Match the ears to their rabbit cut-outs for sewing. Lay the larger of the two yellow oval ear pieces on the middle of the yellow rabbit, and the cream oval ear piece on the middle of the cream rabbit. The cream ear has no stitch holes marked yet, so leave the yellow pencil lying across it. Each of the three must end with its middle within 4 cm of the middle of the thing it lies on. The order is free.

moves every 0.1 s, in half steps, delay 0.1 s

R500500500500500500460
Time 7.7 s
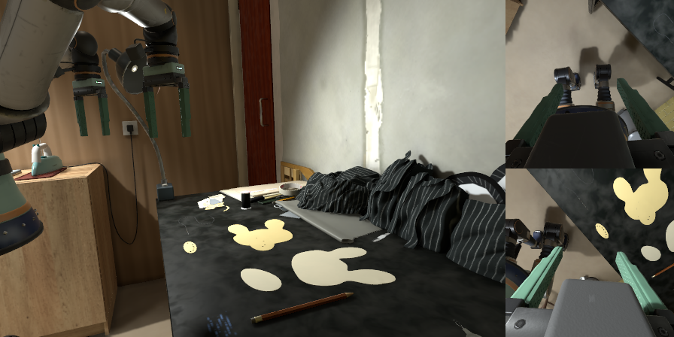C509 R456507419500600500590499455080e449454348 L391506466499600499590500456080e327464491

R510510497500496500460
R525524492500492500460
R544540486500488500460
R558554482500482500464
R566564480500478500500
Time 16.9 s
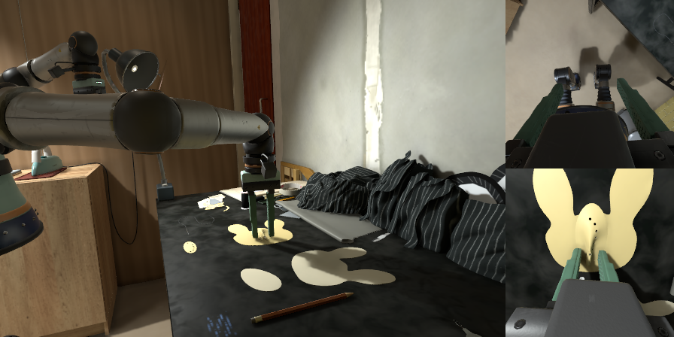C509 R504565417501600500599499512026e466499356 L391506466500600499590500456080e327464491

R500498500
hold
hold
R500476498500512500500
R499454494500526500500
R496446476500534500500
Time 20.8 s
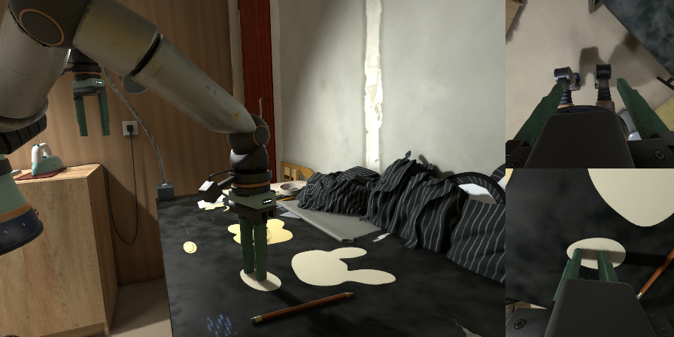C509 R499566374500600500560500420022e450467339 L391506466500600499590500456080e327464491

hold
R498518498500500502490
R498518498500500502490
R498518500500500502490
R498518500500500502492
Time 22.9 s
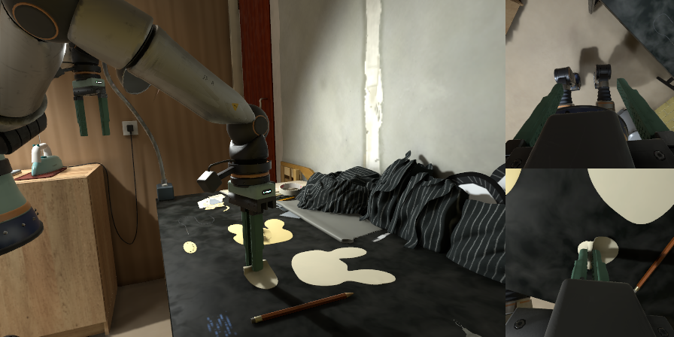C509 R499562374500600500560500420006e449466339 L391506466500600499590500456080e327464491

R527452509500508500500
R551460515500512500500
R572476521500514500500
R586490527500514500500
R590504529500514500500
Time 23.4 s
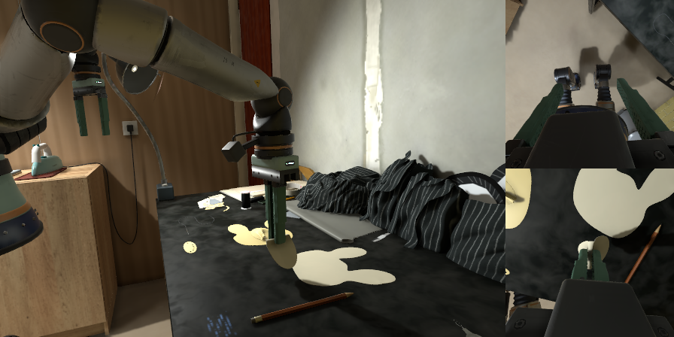C509 R511552378500600500553500415006e452468341 L391506466500600499590500456080e327464491

R588516529500516500500
R566532521498514498500
R545546512498512498500
R523546506500508498500
R508538503500504498500
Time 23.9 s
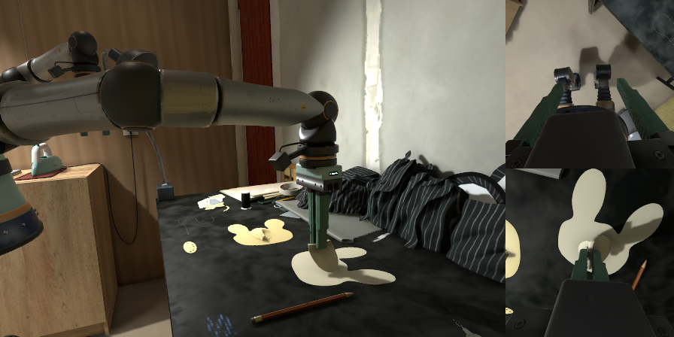C509 R528559383499600500542501409006e464491352 L391506466500600499590500456080e327464491

R502520498
hold
R500500500
hold
hold
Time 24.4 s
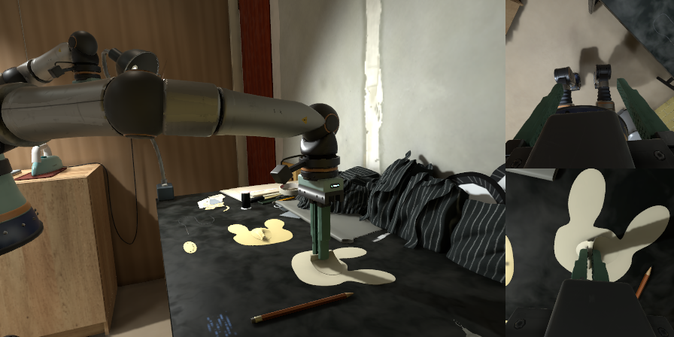C509 R529563383500600500541500409006e465494353 L391506466500600499590500456080e327464491

R500506500
R500510500
R500512500
R500512500
R500512500
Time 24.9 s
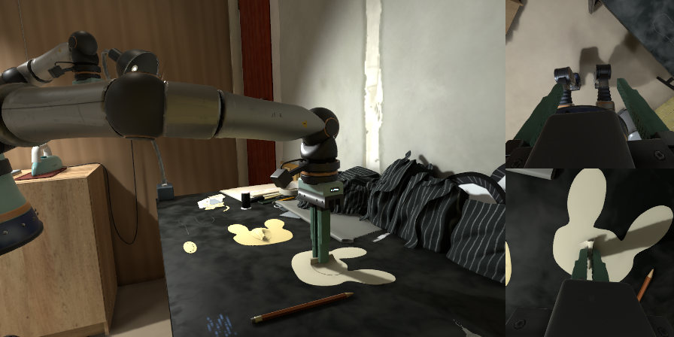C509 R529565383500600500541500409006e465495353 L391506466500600499590500456080e327464491

R500512500
R500500500
hold
hold
hold
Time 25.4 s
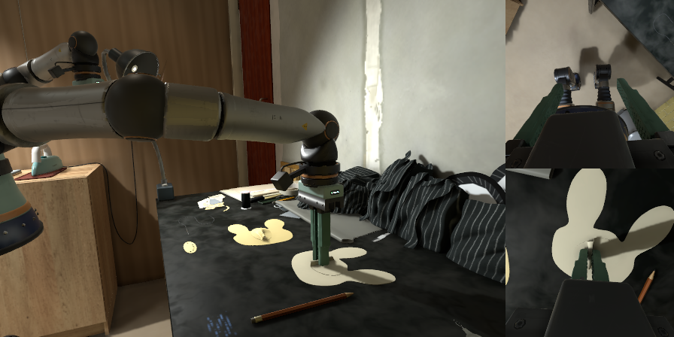C509 R529565383500600500541500409006e465495354 L391506466500600499590500456080e327464491

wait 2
R500498500500500500520
R500496500
R502492500
R502490500
R500494500
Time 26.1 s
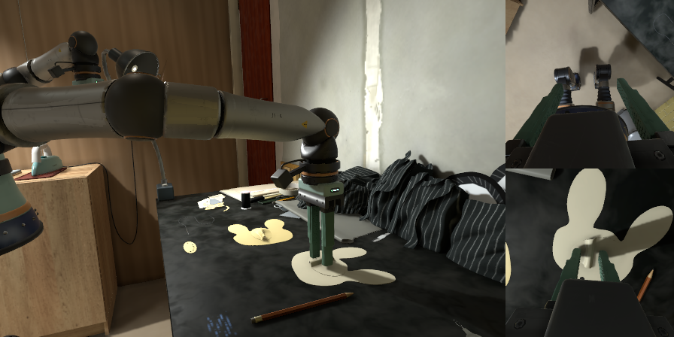C509 R529564383500600500541500409026e465495354 L391506466500600499590500456080e327464491

hold
hold
hold
R500478500
R499454506
R495440528502500498500
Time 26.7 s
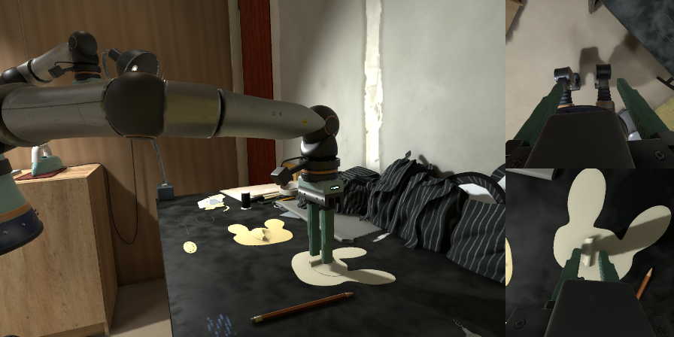C509 R529562383500600500541500409026e465494353 L391506466499600499590500456080e327464491

R491444553503498494500
R486456577505496490500
R482470597507496489500
R482482603507496487500
R481490607507494487500
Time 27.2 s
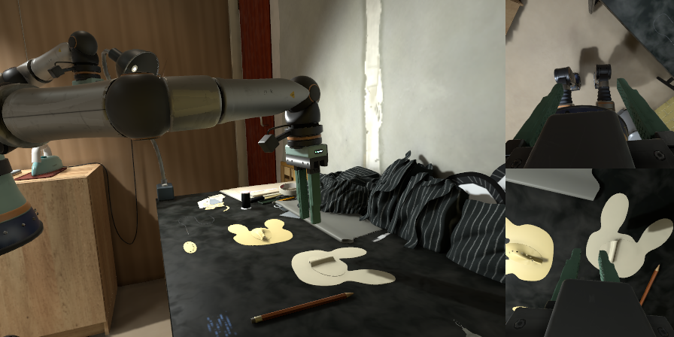C509 R526549399506600503543500410026e465496355 L391506466499600499590500456080e327464491

R481494607507494487500
R481496609509494487500
R481494607509496487500
R482494605507496487500
R482496605507494487500
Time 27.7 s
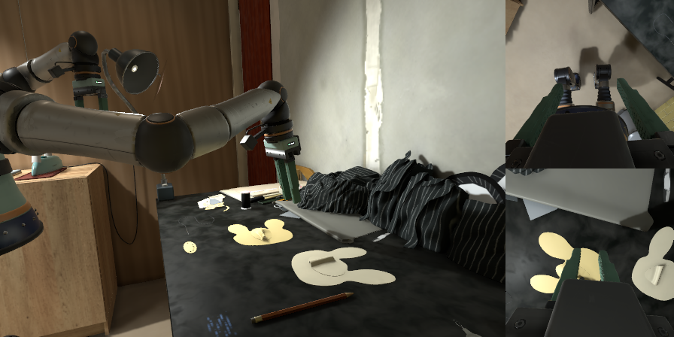C509 R521547428518598511547501412026e468509367 L391506466499600499590500456080e327464491

R479496606509494487500
R481494607509494487500
R484494605507494487500
R485498607507496487500
R490500605507496487500
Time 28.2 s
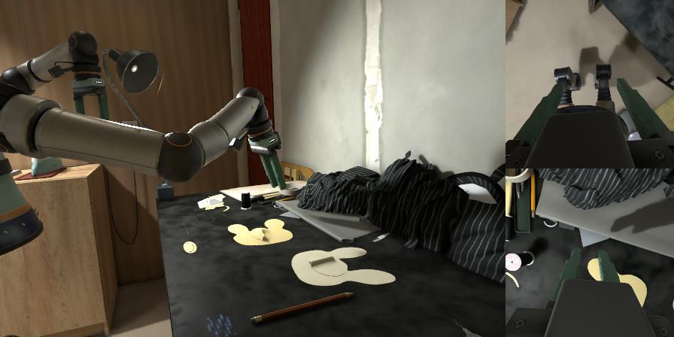C509 R516546456529594519552501414026e468515386 L391506466499600499590500456080e327464491

R498504606507494487500
R506508605510494485500
R517512594509496487500
R524516579507496491500
R526518559503498494500
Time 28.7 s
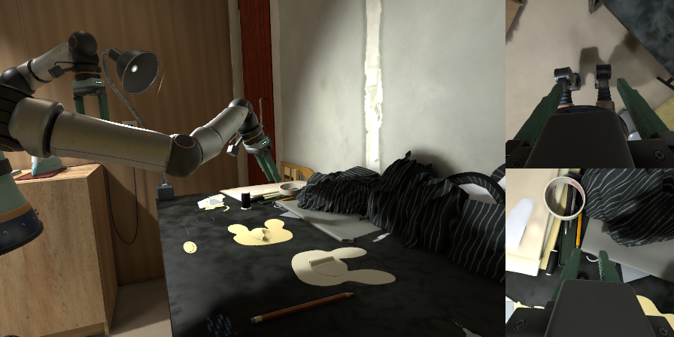C509 R517548484539588526555500417026e463516408 L391506466500600499590500456080e327464491

R524516541
R514510519
hold
hold
hold
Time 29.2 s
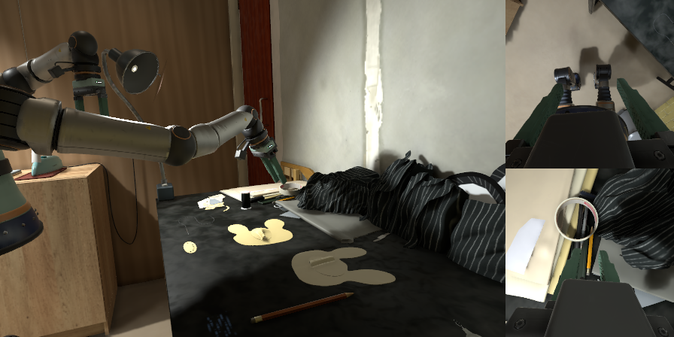C509 R521551494541587528556500417026e458512419 L391506466500600499590500456080e327464491

R502500500
R502502500502500500474
R506514503510500505500
R512528505519502512500
R513536507523502516500
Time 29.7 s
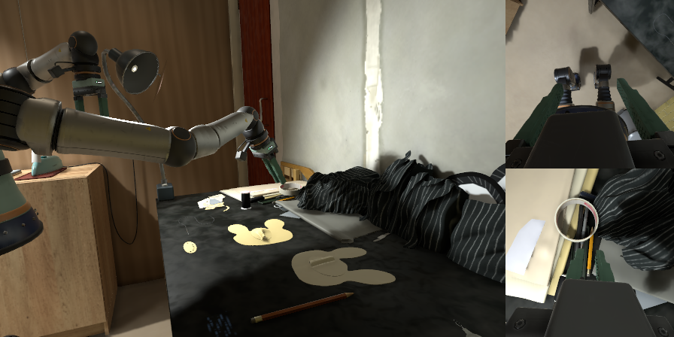C509 R522552494540587530556503417011e459513418 L391506466500600499590500456080e327464491

R509538507523502516500
R505532507517500510500
R504528502508500505500
R502516500
hold
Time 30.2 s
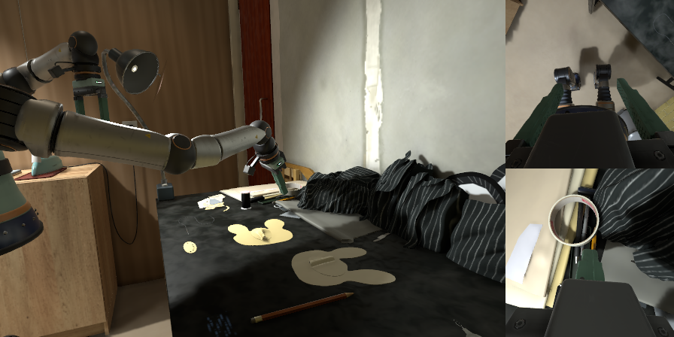C509 R524561495531585543554522419000e458517416 L391506466500600499590500456080e327464491

hold
hold
R500506500
R500510500
R500512500
R500512500
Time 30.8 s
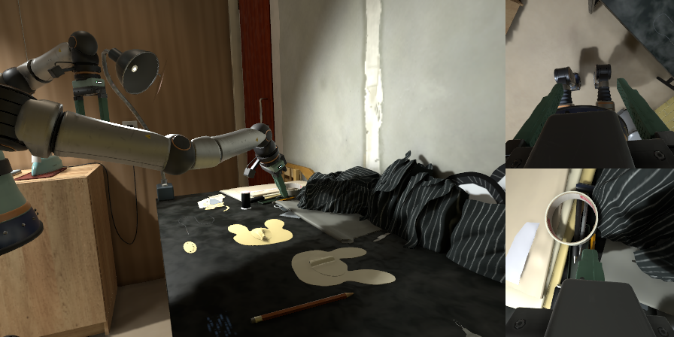C509 R524563495531585543553522419000e458517416 L391506466500600499590500456080e327464491

R500512502
R500510502
R500500500
hold
hold
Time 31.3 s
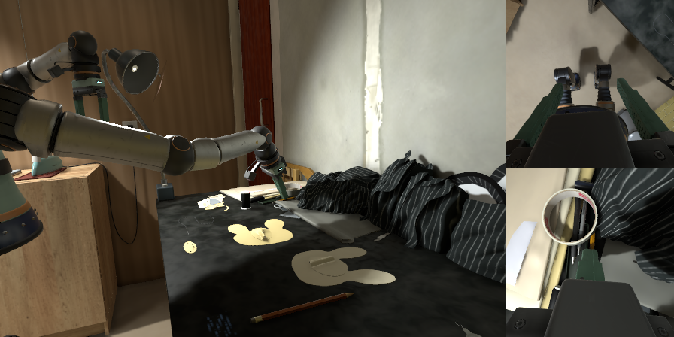C509 R524564495531585544554523419000e458517417 L391506465500600499590500456080e327464491

hold
hold
hold
R500502500
R502504496
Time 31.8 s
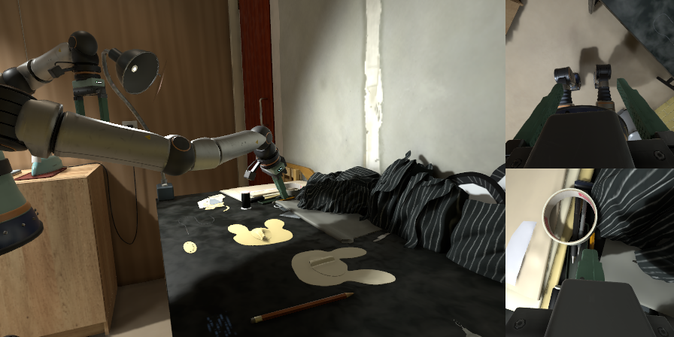C509 R524564495531585543553522419000e458517417 L391506466500600499590500456080e327464491

R505504492498500498500
R507504489494500495500
R509506489491500493500
R509504489489500493500
R507504489487500493500
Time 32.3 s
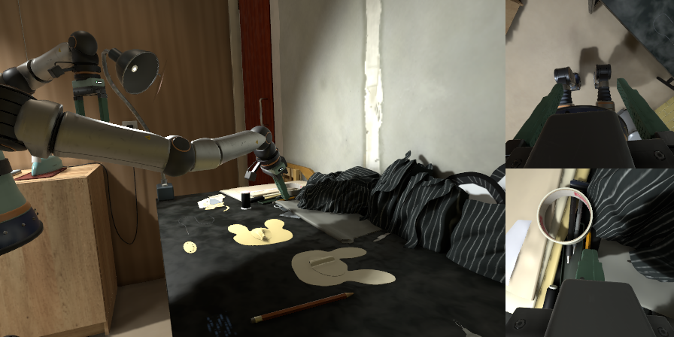C509 R525564494533585541554518418000e458518416 L391506465500600499590500456080e327464491

R505502490489500493500
R505498492492502495500
R502496496496500500510
R498492504502500502500
R495492508508500505500
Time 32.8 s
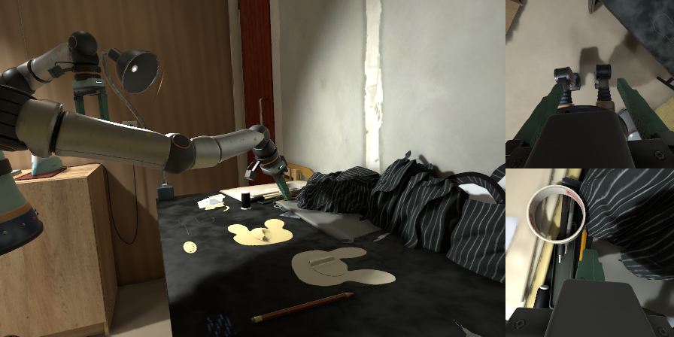C509 R527564491537587534555509417002e458516417 L391506466499600499590500456080e327464491

R495500510510500505500
R495502510510500505500
R495502506508500505500
hold
hold
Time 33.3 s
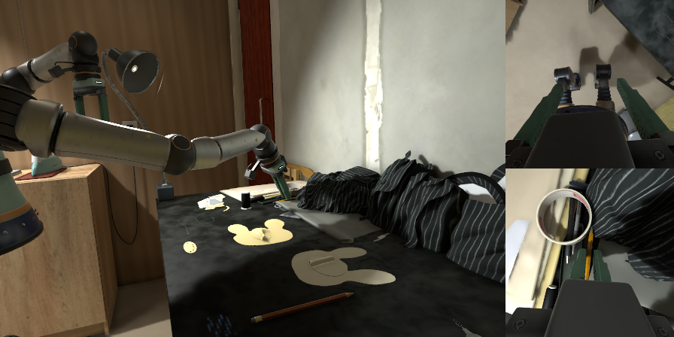C509 R525564494533585540554517418010e458517416 L391506466500600499590500456080e327464491

hold
R500504502
R500506502502500502500
R500506502
hold
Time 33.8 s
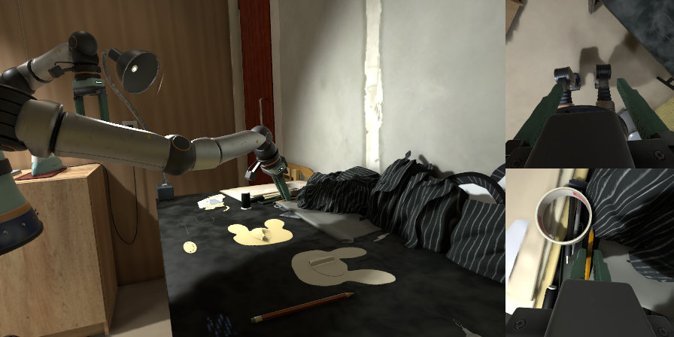C509 R525565494532585541554519418010e458517417 L391506466500600499590500456080e327464491

R500502498
R503502494
R505502492496506498500
R505502490494510495500
R503504494489512493500
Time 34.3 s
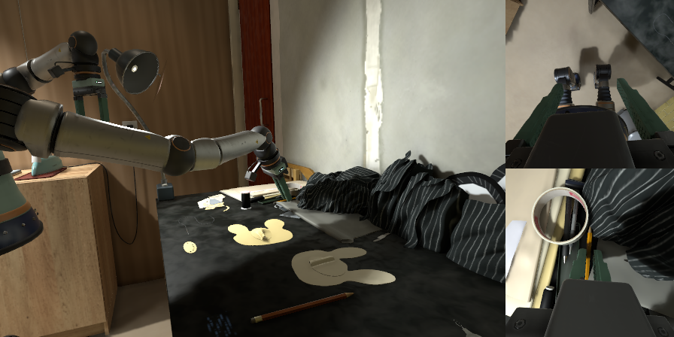C509 R526565493535586539552517416010e458517416 L391506466500600499590500456080e327464491

R502506496485514490500
R500506500483510492500
R500506498485506492500
hold
hold
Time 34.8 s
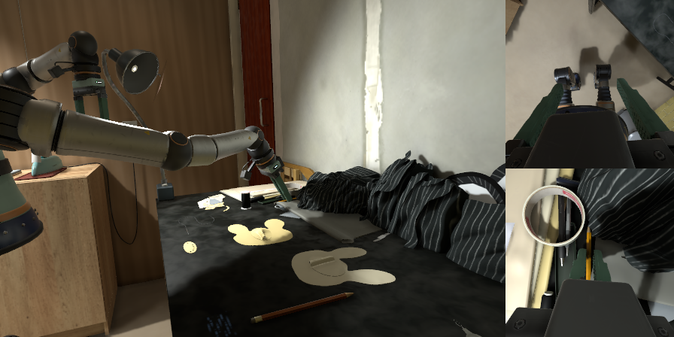C509 R526565492544586525545503411010e456515421 L391506466500600499590500456080e327464491

hold
R500504500498500500490
hold
hold
hold
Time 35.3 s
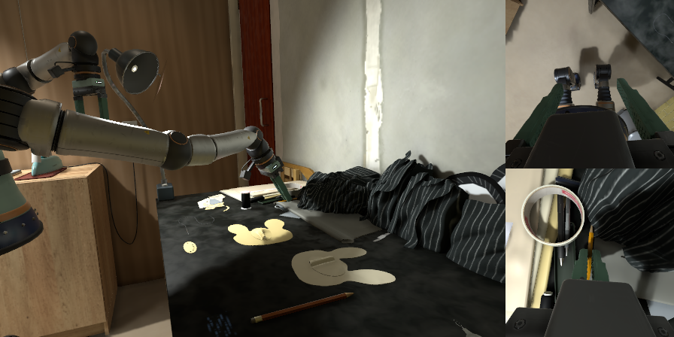C509 R526565492544586524545501411005e455515422 L391506465500600499590500456080e327464491

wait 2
R494498497
R487490493
R481480488
R477466484
R476462482
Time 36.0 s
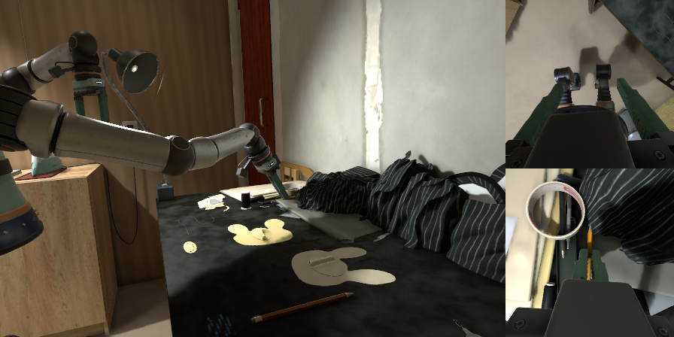C509 R523562490544586524545501411005e457518418 L391506466499600499590500456080e327464491

R477468484500500502500
R487482491
R496492498
hold
hold
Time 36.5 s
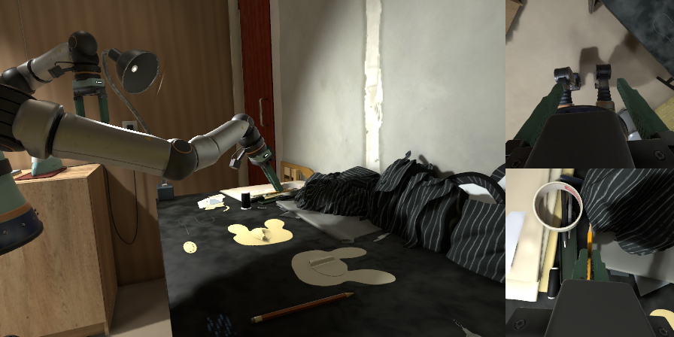C509 R520556487544587524545502411005e460519412 L391506466500600499590500456080e327464491

hold
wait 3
R494488481
R490476459
R492468437
R494466421
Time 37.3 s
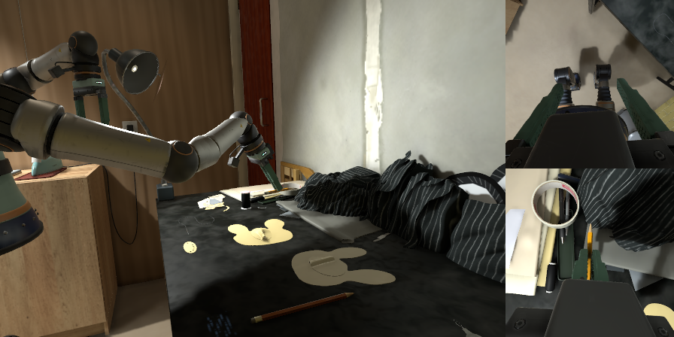C509 R518554483544587524545502411005e461520408 L391506466500600499590500456080e327464491

R497470405e525494406
R504480398500502502500e520488397
R511490393e515482393
R515496391498502502500
R517500393
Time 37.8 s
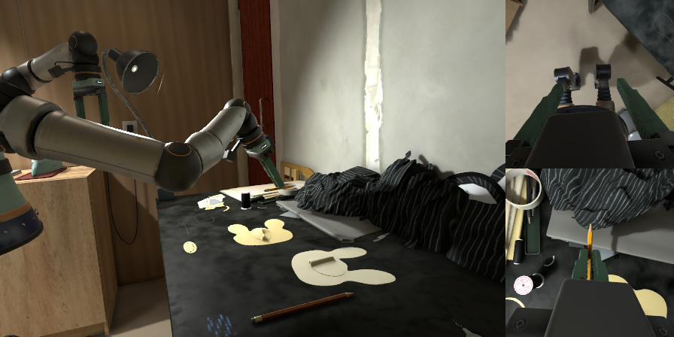C509 R519547459544586524544502410005e467519382 L391506466500600499590500456080e327464491

R516502395500502500500
R515502409500502500500
R513502427
R510504439e487362448
R509502429e474350461
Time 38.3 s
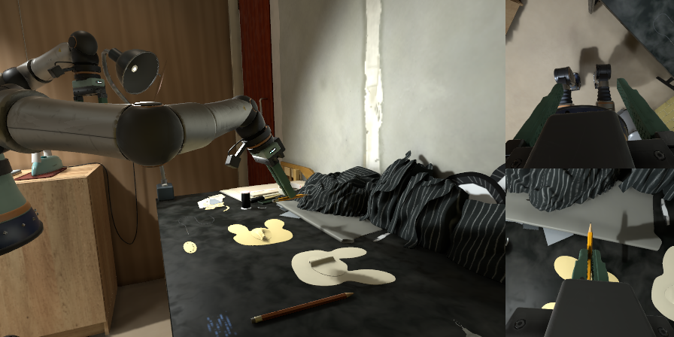C509 R523547433545586522543501410005e465500355 L391506466500600499590500456080e327464491

R517502405500504502500e463372466
R521502392
R521502394
R519504391498502500500
R519506393
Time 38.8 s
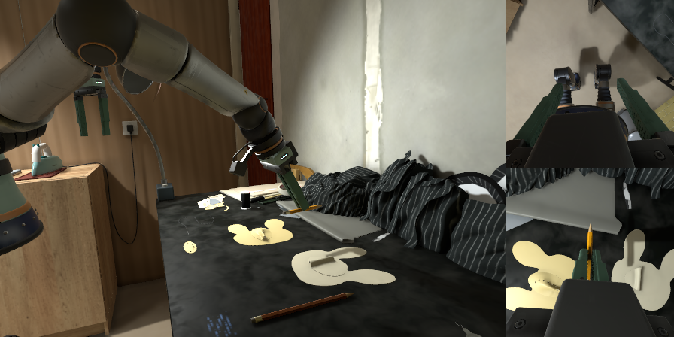C509 R527548409545587522542501409005e456470346 L391506466499600499590500456080e327464491

R520512396498502500500
R520522399498502500500
R514534417
R510546439498502500500
R505548468
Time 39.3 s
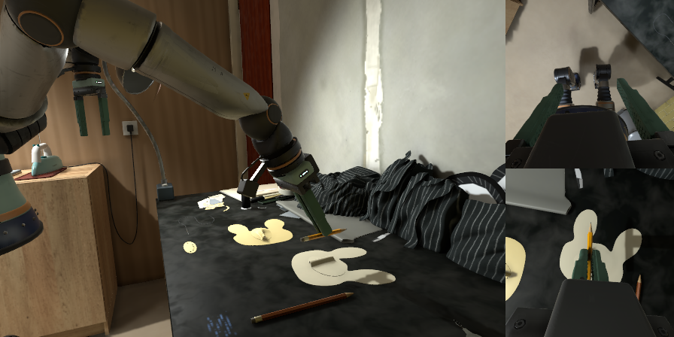C509 R532552382545587520541500409005e450468338 L391506466500600499590500456080e327464491

R501544486
R500528498
hold
hold
hold
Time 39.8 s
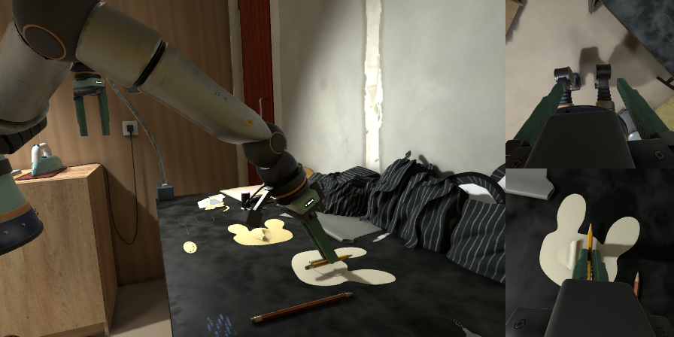C509 R532561378546587520540500408005e452471339 L391506466500600499590500456080e327464491

R500502500
R500508500
R500512500
R500512500
R500512500
R500512500
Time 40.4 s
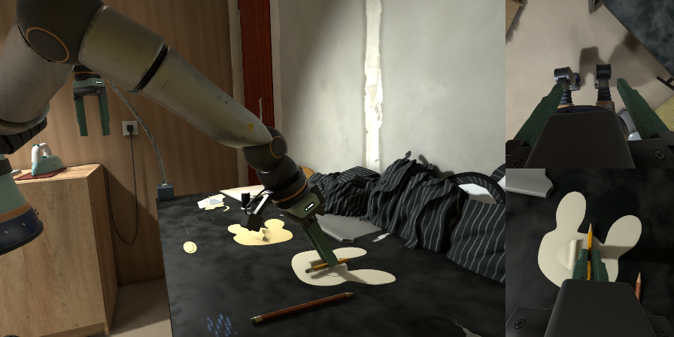C509 R532563378545587519540500408005e452472339 L391506466500600499590500456080e327464491

R500500500
hold
hold
hold
hold
hold
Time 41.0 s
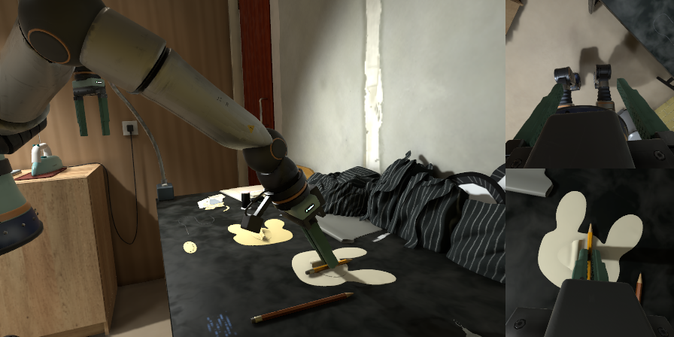C509 R533564378546587519540500408005e453472339 L391506466500600499590500456080e327464491

R498500498502500500510
R498498498502500500507
R500496500
R502494502
hold
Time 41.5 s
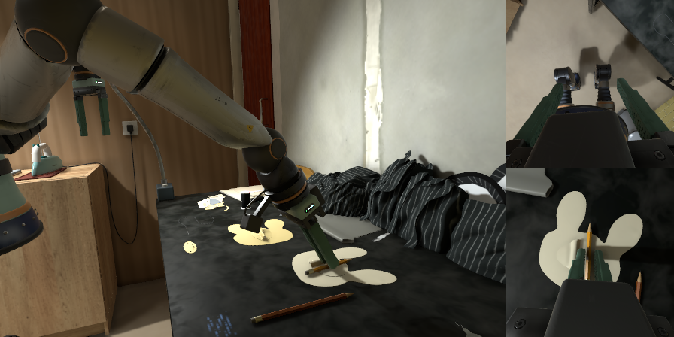C509 R532563378545587520540501408012e452472339 L391506466500600499590500456080e327464491

R500498500
hold
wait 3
R500478500
R499454506
R493440525498498500500
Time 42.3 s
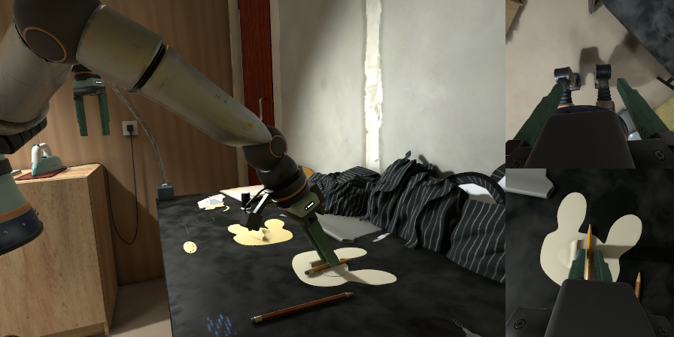C509 R532561378545587520540501408012e451471338 L391506466499600499590500456080e327464491

R489442551498496502500
R480464576496486504500
R475486594493476505495
R474498604491472507500
R474502604491470507500
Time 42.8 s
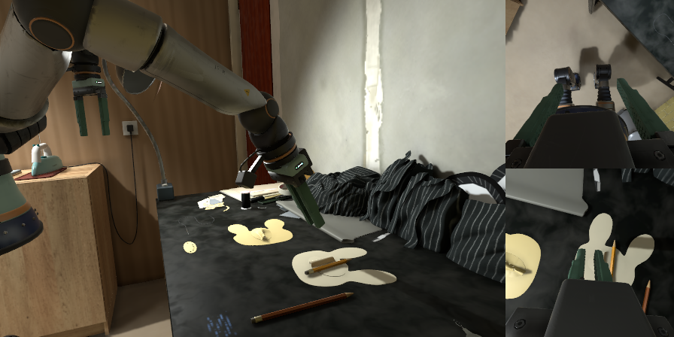C509 R528550394541588522549498413009e452469341 L391506466500600499590500456080e327464491

R473504606493470505500
R474504604493472505500
R474504602493472507500
R476502598493472505500
R476502598493472505500
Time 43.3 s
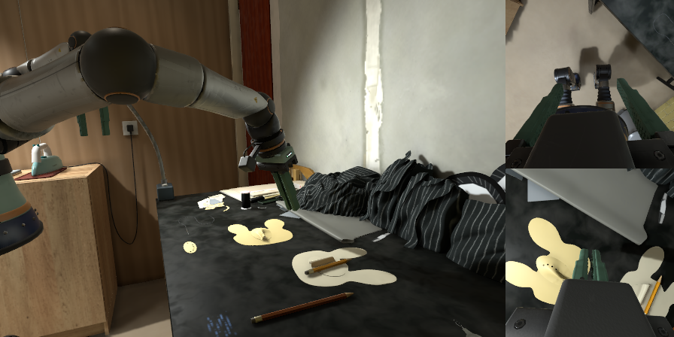C509 R521551422529593524571496429004e463485350 L391506466500600499590500456080e327464491

R474502600491472505500
R472504604491472505500
R471502608491470505500
R471502606491470505500
R472502604491472505500
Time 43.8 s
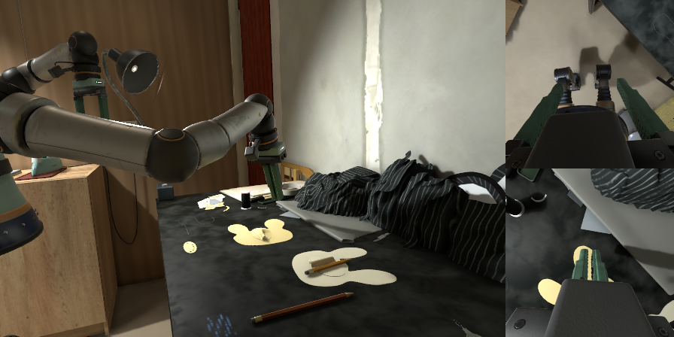C509 R514551449517596524587497451004e468514377 L391506466500600499590500456080e327464491

R472506602491472505500
R474512600491472505500
R480526580494480503500
R486542559498488502500
R493548531500494500500
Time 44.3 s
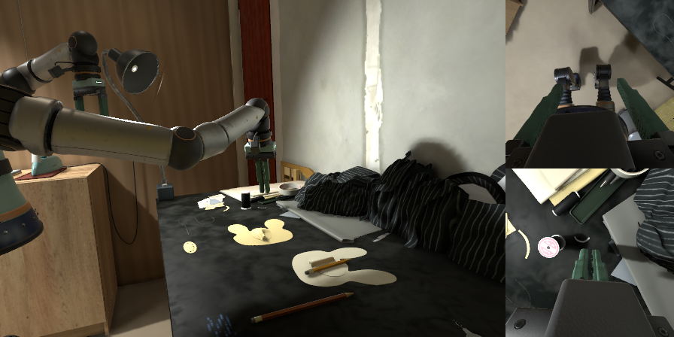C509 R507555475505598518597499474004e464513408 L391506466500600499590500456080e327464491

R499542512
R502526502
R500512500
hold
hold
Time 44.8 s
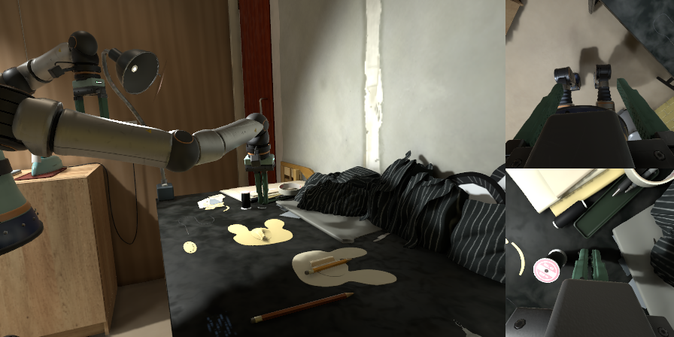C509 R506563479505598518597500477004e461515412 L391506466500600499590500456080e327464491

hold
R498504500
R494508499
R494510499
R498510500
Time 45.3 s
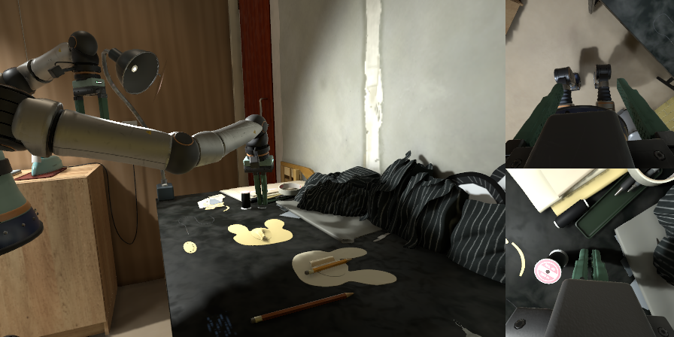C509 R505564479505598519597499477004e461516411 L391506466500600499590500456080e327464491

R500510500
R500512500
R500512500
R500500500
hold
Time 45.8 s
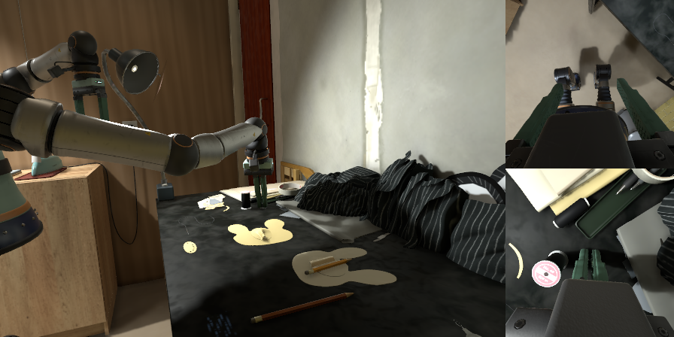C509 R505566479505598519597499477004e461517411 L391506465500600499590500456080e327464491

hold
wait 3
R500504500
R500506500500502500500
R504506498500516500500
R510506497500530500500
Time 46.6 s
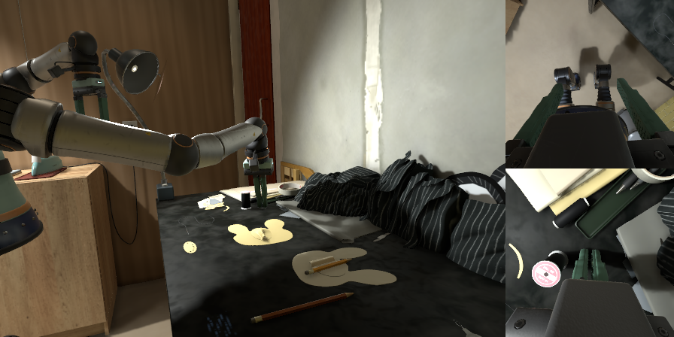C509 R505566479505598519597499475004e461517411 L391506465500600499590500456080e327464491

R513506495500536500500
R513506495500538500500
R513506495500538500500
R512506497500538500500
R512506497500538500500
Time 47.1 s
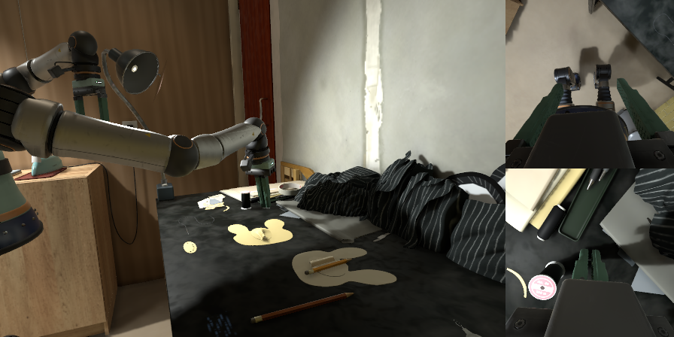C509 R508566478511598516584500445004e461517411 L391506466500600499590500456080e327464491

R514506497498538500500
R514506497498538500500
R512506499500538500500
R510506499500538500500
R510504499500536500500
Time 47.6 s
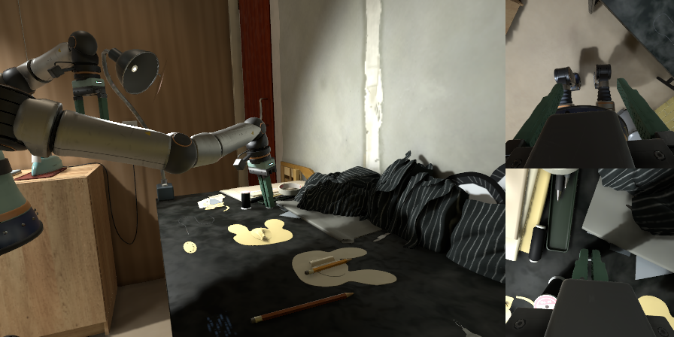C509 R511566478516598511560500420004e460516414 L391506465500600499590500456080e327464491

R508490499500524500500
R504478498
R502480500
R500490500
hold
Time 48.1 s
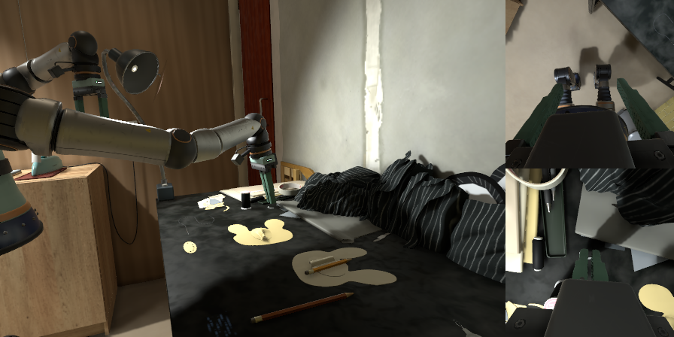C509 R513563478517598509548500412004e459514417 L391506466500600499590500456080e327464491

hold
R500482500
R500462500500500500540
R498442496500500500540
R495432489500500500540
